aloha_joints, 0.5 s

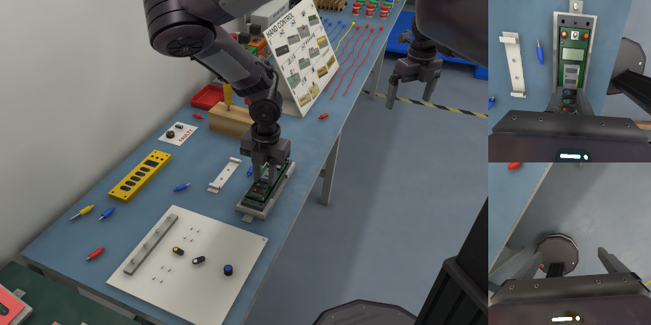R joints -9 0 -5 102 -6 -93 11, 404 -186 935, 0 0 -100, 0 -100 0, 110. L joints 45 52 -96 90 -46 -26 74, 340 261 835, -1 0 -100, -71 -71 1, 28. Torso joints 943. Base. Camera -353 550 1493, 74 -25 -63, -33 -94 -1
[0.785, 0.907, -1.678, 1.577, -0.802, -0.454, 1.298, 0.25, -0.158, 0.008, -0.087, 1.784, -0.097, -1.626, 0.184, 1.00, 0.943, 0.000, 0.000, 0.000]

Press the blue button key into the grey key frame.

[0.782, 0.902, -1.679, 1.567, -0.796, -0.452, 1.294, 0.37, -0.158, 0.009, -0.088, 1.784, -0.097, -1.626, 0.185, 1.00, 0.943, 0.000, 0.000, 0.000]
